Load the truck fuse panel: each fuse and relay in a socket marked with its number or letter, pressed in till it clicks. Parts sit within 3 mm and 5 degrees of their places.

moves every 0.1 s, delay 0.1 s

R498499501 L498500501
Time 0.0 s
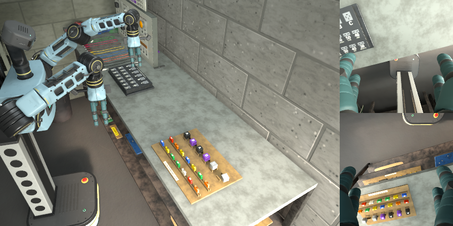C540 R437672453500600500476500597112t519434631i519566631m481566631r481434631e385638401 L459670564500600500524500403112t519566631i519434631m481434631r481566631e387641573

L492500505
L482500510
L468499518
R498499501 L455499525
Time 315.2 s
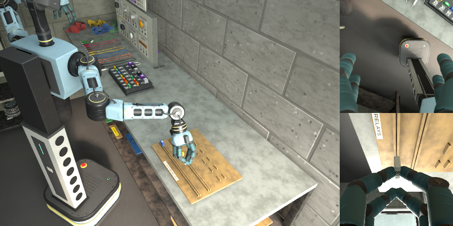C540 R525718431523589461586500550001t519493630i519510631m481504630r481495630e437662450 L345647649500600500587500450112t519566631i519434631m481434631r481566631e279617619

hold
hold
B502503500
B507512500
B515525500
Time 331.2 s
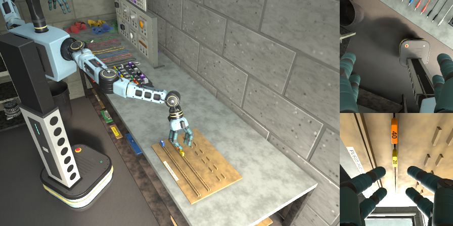C540 R523729462522590462587500550030t518477631i519523631m481522631r481477631e439667506 L323647689500600500587500450112t519566631i519434631m481434631r481566631e258617659

R501507494
hold
hold
R499499500
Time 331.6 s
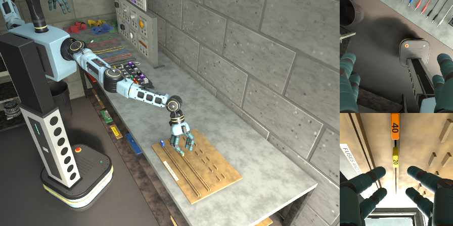C540 R524731460523589461587500550030t518477631i519523631m481522631r481477631e441668507 L323647689500600500587500450112t519566631i519434631m481434631r481566631e258617659

hold
hold
R499506500t500505500i500495500m500496500r500504500
R498512500500501500500
R498515500t500505500m500496500r500504500
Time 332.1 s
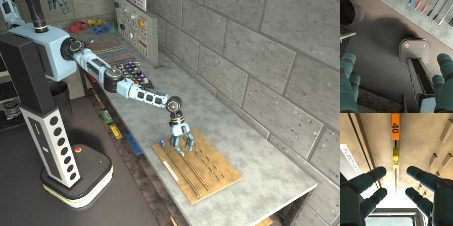C540 R524733460523589461587500550023t518481631i519520631m481520631r481480631e442669508 L323647689500600500587500450112t519566631i519434631m481434631r481566631e258617659

R498512500t500505500i500495500m500496500r500504500
R499507500t500505500i500495500m500496500r500504500
Rt500505500m500496500r500504500
Rt500505500i500495500m500496500r500504500
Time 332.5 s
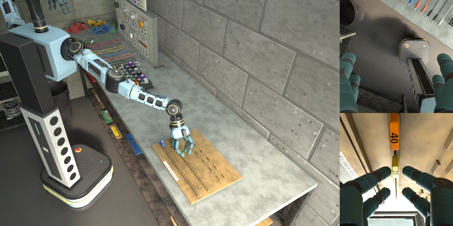C540 R524737460522589461587500549012t518487631i519515631m481516631r481484631e443671510 L323647689500600500587500450112t519566631i519434631m481434631r481566631e258617659

R498499500t500505500i500495500m500496500r500504500
Rt500505500m500496500r500504500
Rt501500500i500500501m500496500r500504500
Rt500499500i500501500m500496500r500504500
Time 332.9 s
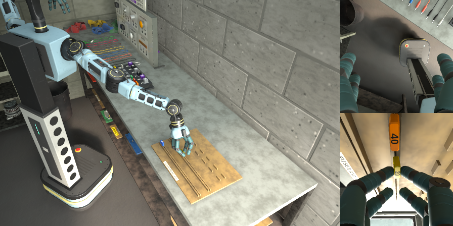C540 R524736460522589461587500549006t518490631i519513632m481511631r481488631e443670510 L323647689500600500587500450112t519566631i519434631m481434631r481566631e258617659

Ri500500499m500496500r500504500
R499495500m500496500r500504500
R499489500m500496500r500504500
R498480499t500501500i500499500m500499500r500501500
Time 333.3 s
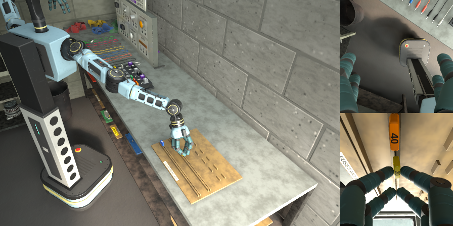C540 R524735460522589461587500549008t518489631i519513631m481507631r481492631e442670509 L323647689500600500587500450112t519566631i519434631m481434631r481566631e258617659

R498475499t500514493i500480491m500483490r500518490
R498473499t500525486i500464478m500467476r500533476
R499476500t500531478i500457464m500459463r500541463
R499484500t500530480i500458465
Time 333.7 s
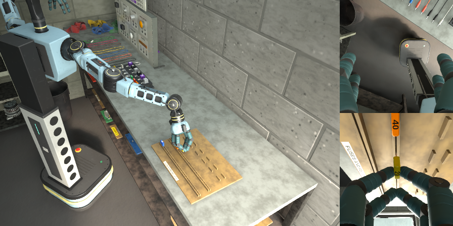C540 R524727460522589461587500549002t518492630i519510630m481504630r481495630e440667506 L323647689500600500587500450112t519566631i519434631m481434631r481566631e258617659

Rm500461464
Rt500529480
hold
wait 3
R497499501
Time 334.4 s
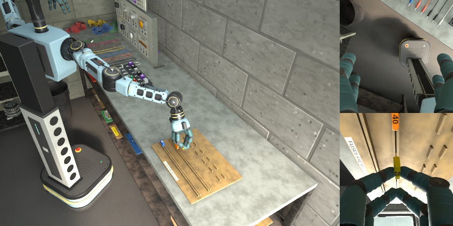C540 R524726460522589461587500549001t518493630i519510630m481504629r481495630e440666506 L323647689500600500587500450112t519566631i519434631m481434631r481566631e258617659

hold
hold
hold
hold
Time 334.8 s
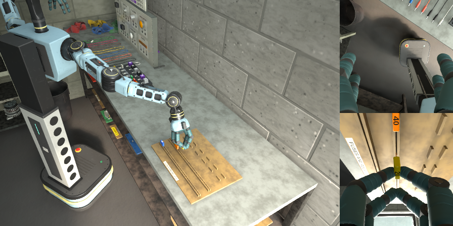C540 R524726460522589461587500549001t518493630i519510630m481504629r481495630e439666505 L323647689500600500587500450112t519566631i519434631m481434631r481566631e258617659

R496493506
R493487513
R487484525
R481485536t501528481i500458464
R475490548
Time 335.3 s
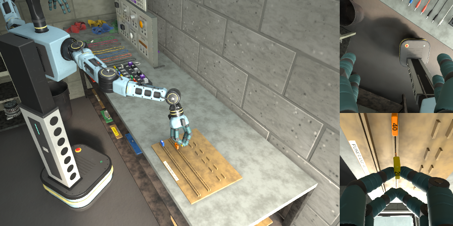C540 R522722465523589461587500549001t518493630i519510630m481504629r481495630e433664499 L323647689500600500587500450112t519566631i519434631m481434631r481566631e258617659

R471494557e469500481
R470497562e475502486
R469499563501500500500e481503490
R469500564e486501493
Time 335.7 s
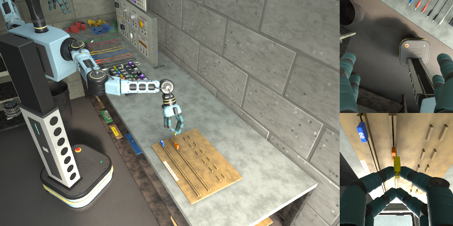C540 R513720484523589460587500550001t519493630i519510630m481504629r481495630e424664494 L323647689500600500587500450112t519566631i519434631m481434631r481566631e258617659

R468500564e489502495
R468500564501500500500
R468500564
R468500565
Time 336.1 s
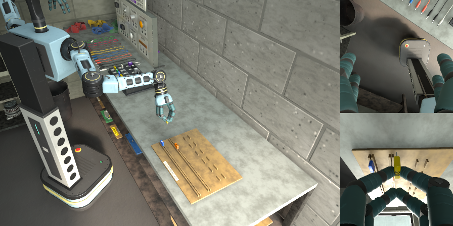C540 R502720505524589460587499550001t519493630i519510630m481504629r481495630e421664492 L323647689500600500587500450112t519566631i519434631m481434631r481566631e258617659

R468500565e511501505
R468500564502500500500e515502508
R468500564e519505511
R468500564
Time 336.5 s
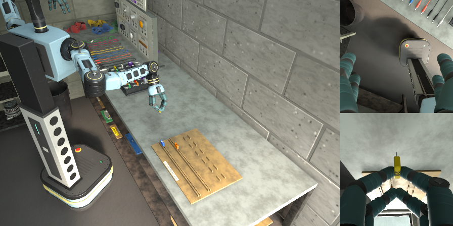C540 R492720527525589461587498550001t519493630i519510630m481504629r481495630e425665495 L323647689500600500587500450112t519566631i519434631m481434631r481566631e258617659

R468500564
R468500564
R468500564
R468500564
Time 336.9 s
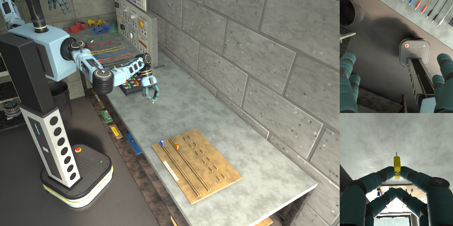C540 R481720548525589462587497550001t519493630i519510630m481504629r481495630e436664502 L323647689500600500587500450112t519566631i519434631m481434631r481566631e258617659

R467500563
R467499563501500500500
R467499563
R467499563
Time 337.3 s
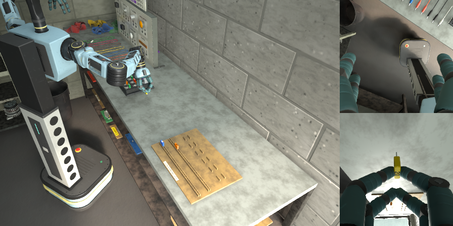C540 R471720569525589462587497550001t519493630i519510630m481504629r481495630e450660517 L323647689500600500587500450112t519566631i519434631m481434631r481566631e258617659

R467500563
R467500564e526484571
R467500564502500500500t499528482i501458463e519482574
R467499564e512483577
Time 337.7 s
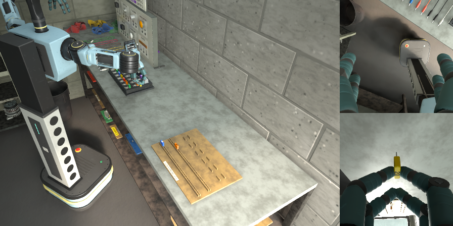C540 R460720590525589462587497550001t519493630i519510630m481504629r481495630e459656540 L323647689500600500587500450112t519566631i519434631m481434631r481566631e257617659

R467499563e505487575
R467499563
R467500564
R467500564
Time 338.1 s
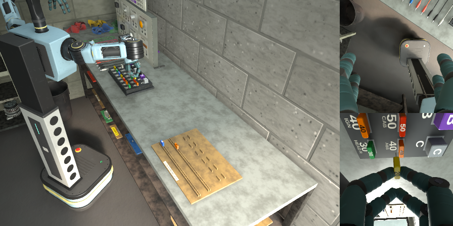C540 R449720611526589462587496550001t518492630i519510630m481504629r481495630e460652565 L323647689500600500587500450112t519566631i519434631m481434631r481566631e258617659

R466499564
R466499563
R467500561
R470501556502500499500e469502554
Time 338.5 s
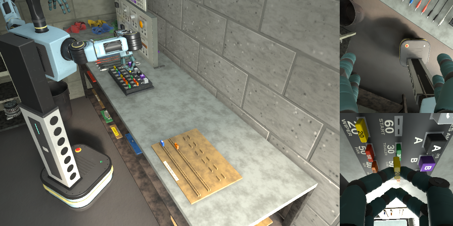C540 R438720632525589462587496550001t518492630i519510630m481504629r481495630e452653587 L323647689500600500587500450112t519566631i519434631m481434631r481566631e257617659

R473502550
R477503541
R482505533
R488506523
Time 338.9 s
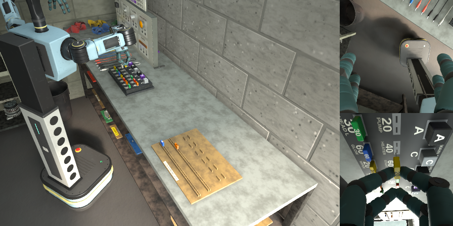C540 R429721649526589463587495549001t518492630i519510630m481504629r481495630e442654601 L323647689500600500587500450112t519566631i519434631m481434631r481566631e257617659

R493506514
R496505507501499500500
hold
hold
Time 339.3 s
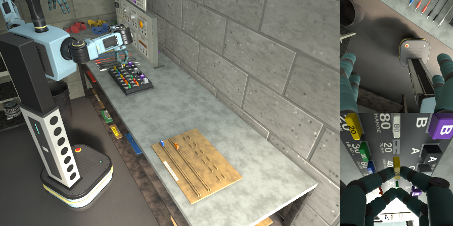C540 R426723654526589463587495550001t518492630i519510630m481504629r481495630e439656604 L323647689500600500587500450112t519566631i519434631m481434631r481566631e257617659

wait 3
R501499498
R502499498
hold
hold
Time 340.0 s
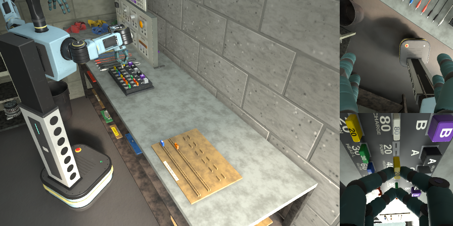C540 R427723654526589464586495550001t518492630i519510630m481504629r481495630e439656604 L323647689500600500587500450112t519566631i519434631m481434631r481566631e257617659

hold
R501505498
R501511497501500500500
R501515497t501527483i500458462
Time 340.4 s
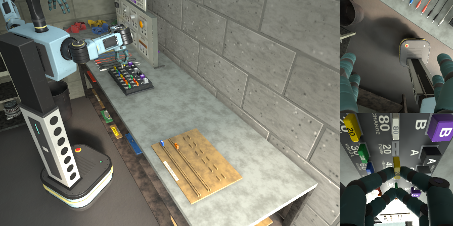C540 R427725654526589464586495550001t518492630i519510630m481504629r481495630e439656604 L323647689500600500587500450112t519566631i519434631m481434631r481566631e257617659

R501515498
R501512499
R500509499
R500508498
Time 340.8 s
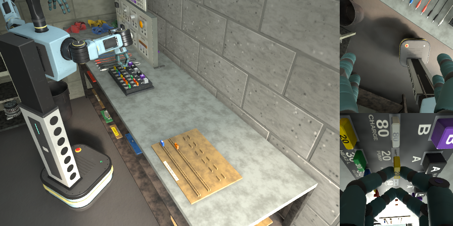C540 R427729654526590464586494550001t519492630i519510630m481504629r481495630e439659604 L323647689500600500587500450112t519566631i519434631m481434631r481566631e257617659

R500508498
R500508498
R500509499
hold
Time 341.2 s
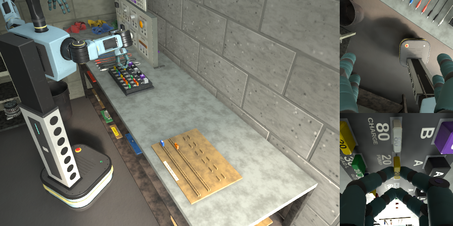C540 R427732653526590464586494550001t519492630i519510630m481504629r481495630e439660604 L323647689500600500587500450112t519566631i519434631m481434631r481566631e257617659

R501505499
hold
hold
R502506499
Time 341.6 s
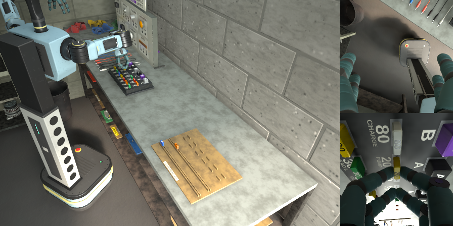C540 R427732653526590465586494550001t518492630i519510630m481504629r481495630e439660604 L323647689500600500587500450112t519566631i519434631m481434631r481566631e257617659

R502509499
R502510498
R501512498
R501512498
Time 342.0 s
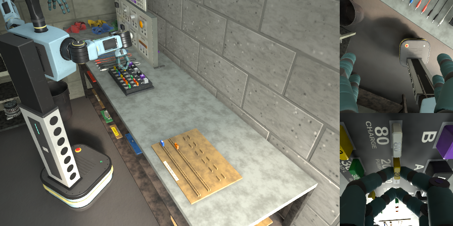C540 R427733653526590465586494550001t518492630i519510630m481504629r481495630e439661605 L322647689500600500587500450112t519566631i519434631m481434631r481566631e257617659

Rt500529480i500459466
R501507498e498500502
R501503499
R501499499
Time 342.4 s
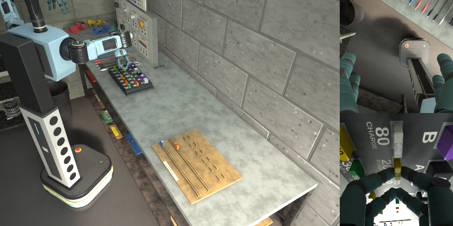C540 R427733653526590465586494550001t518493629i519510630m481504629r481495630e439661605 L323647689500600500587500450112t519566631i519434631m481434631r481566631e258617659

R500497499
R500497499
hold
hold
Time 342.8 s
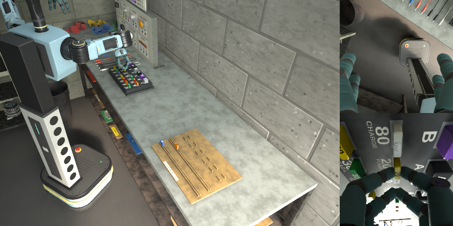C540 R427733653526590464586495550001t518493629i519510630m481504629r481495630e439660605 L323647689500600500587500450112t519566631i519434631m481434631r481566631e257617659

Rt500522486i500466476m500468475r500532475
R500499499t500508496i500487494m500488493r500512493
Rt500499500i500501500m500501500r500499500
R500497499t500497500i500503500m500503500r500497500
R500492499t500496500i500505500m500505500r500496500
R501485498t500487500i500513500m500514500r500486500
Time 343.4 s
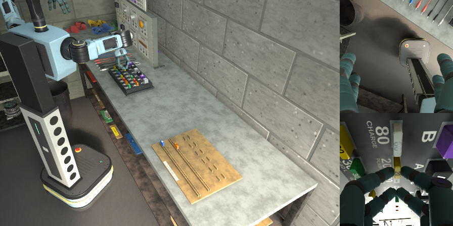C540 R427732654526590464586494550009t518489630i519514630m481508630r481492630e439660605 L323647689500600500587500450112t519566631i519434631m481434631r481566631e257617659

R504478491t500487501i500511501m500514501
R509474482t500492501i500506501m500511501r500489501
R516477467m500506501
R523483454e531485459
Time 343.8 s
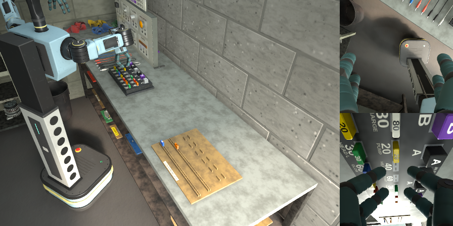C540 R430725649527590465586494550029t518478631i519523631m481521631r481479631e444656600 L323647689500600500587500450112t519566631i519434631m481434631r481566631e257617659

R528490444499500501500t500500501m500502500
R531495438r500499500
R531498436
R531500436
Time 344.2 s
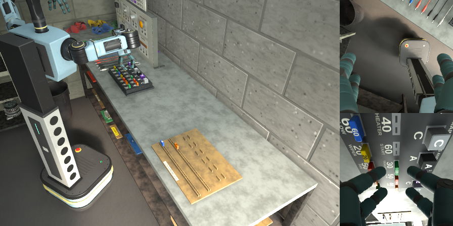C540 R440722630526590465586495551029t518478631i519523631m481523631r481478631e455653581 L323647689500600500587500450112t519566631i519434631m481434631r481566631e257618659

R531500436
R531500436e513501433
R531500435498501501500e507502432
R531501435
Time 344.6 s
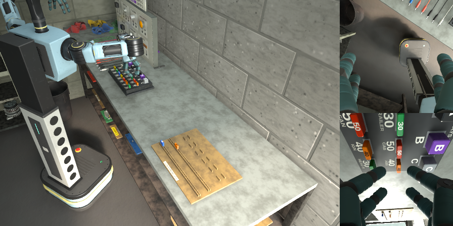C540 R450722609526590465586495550029t518478631i519523631m481523631r481477631e461653558 L323647689500600500587500450112t519566631i519434631m481434631r481566631e257617659

R530501436
R530501436
R530500436
R530500435
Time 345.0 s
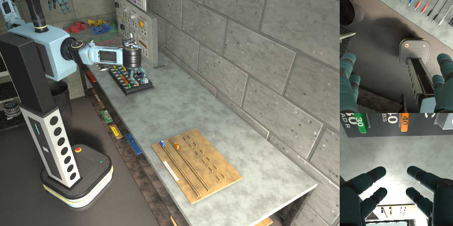C540 R461722588525590464587496550029t518478631i519523631m481523631r481477631e458657534 L323647689500600500587500450112t519566631i519434631m481434631r481566631e257617659

R530500435498500500500
R530500435e464518441
R530500436e461517447
R530500436e459515453
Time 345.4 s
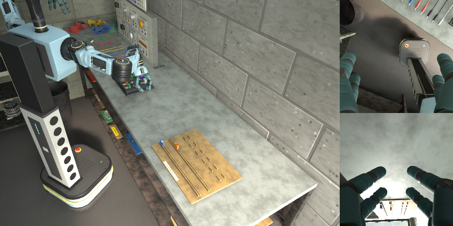C540 R472722567524590463587497550029t518478631i519523631m481523631r481477631e446663513 L323647689500600500587500450112t519566631i519434631m481434631r481566631e258617659

R530500435e459510460
R530500434e460507466
R530500434498499500500e462503470
R530500434e466501476
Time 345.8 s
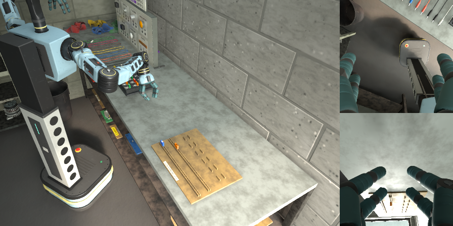C540 R482722546524590463586498550029t518478631i519523631m481523631r481477631e433666500 L323647689500600500587500450112t519566631i519434631m481434631r481566631e258617659

R530500435e470501481
R530499435e474501485
R529500434
R529499434
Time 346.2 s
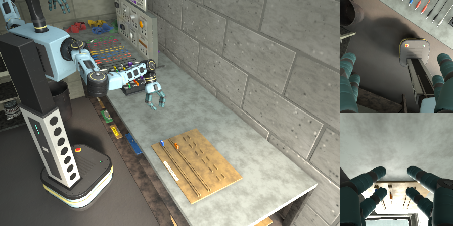C540 R492723525524590463586498551029t518478631i519523631m481523631r481477631e424666494 L323647689500600500587500450112t519566631i519434631m481434631r481566631e258617659

R529500434
R529499434499500500500e494499497
R529499434e498500499
R529499435e502500501
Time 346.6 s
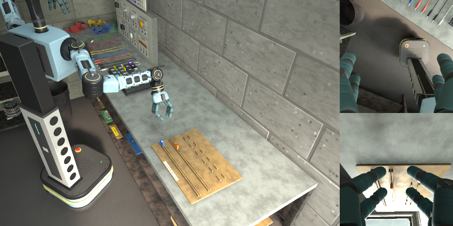C540 R503723504523590463586499551029t518478631i519523631m481523631r481477631e421665492 L323647689500600500587500450112t519566631i519434631m481434631r481566631e258617659

R528500435498500499500e506500503
R527501437
R525504442
R522507449
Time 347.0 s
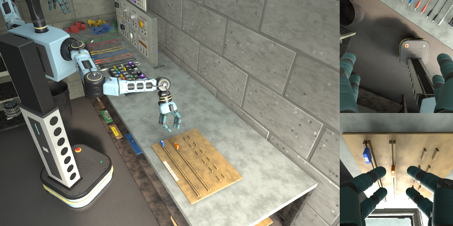C540 R512723484523590462586499550029t518478631i519523631m481523631r481477631e424665494 L323647689500600500587500450112t519566631i519434631m481434631r481566631e258617659

R517512459
R512516470
R507516481
R503514490499500500500
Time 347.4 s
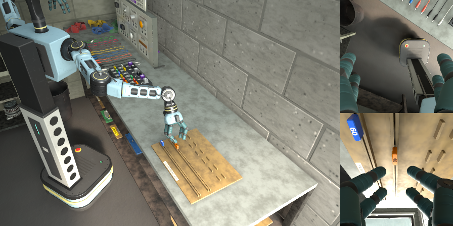C540 R517729472523589462586499550029t518478631i519523631m481523631r481477631e429666497 L323647689500600500587500450112t519566631i519434631m481434631r481566631e258617659

R501508495
hold
hold
hold
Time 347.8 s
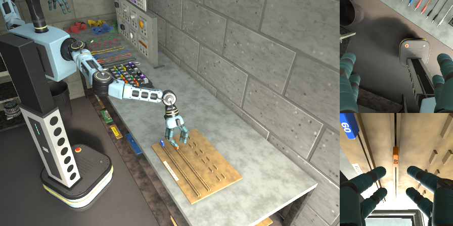C540 R518731471523589461586500550029t518478631i519523631m481523631r481477631e430667498 L323647689500600500587500450112t519566631i519434631m481434631r481566631e258617659

R499499500
hold
R498499501
R498499502
hold
R498499500
hold
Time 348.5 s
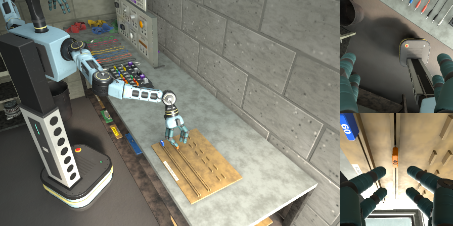C540 R518731472523589461586500550029t518478631i519523631m481523631r481477631e430667498 L323647689500600500587500450112t519566631i519434631m481434631r481566631e258617659

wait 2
R498506500t500506500i500494500m500495500r500505500
R498513500
R498515500t500506500i500494500r500505500
R499512500t501506500i500494500m500495500r500505500
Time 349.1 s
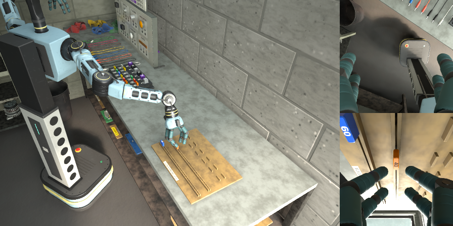C540 R518734471523589461586500550020t518483632i519519631m481519631r481481631e431668498 L323647689500600500587500450112t519566631i519434631m481434631r481566631e258617659

R499507500t501506500i500494500m500495500r500505500
Rt500506500i500494500r500505500
Rt500506500i500494500m500495500r500505500
Rt500506500i500494500m500495500r500505500
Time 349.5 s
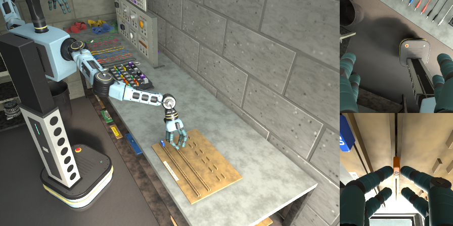C540 R518736471523589461586500550007t519489632i519512631m481514631r481487631e431668499 L323647689500600500587500450112t519566631i519434631m481434631r481566631e258617659

Rt500501499i500499499r500505500
Rm500495500r500505500
Rm500495500r500505500
Rm500495500r500504500
